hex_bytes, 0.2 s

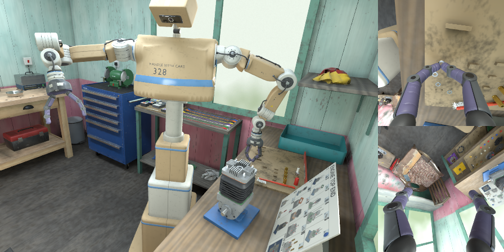R -474 306 826, 30 89 -34, 94 -22 25, 120, tips 0 -68 146, 0 68 147. L 413 634 1143, 0 100 0, 96 0 -29, 0, tips 0 8 146, 0 -8 146. Base. Camera 1519, 2 36 93, 100 -6 0

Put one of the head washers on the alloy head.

7FE8048018008008000D48008008008008008007B47F67398167F2801FFF800800800800800800800800800
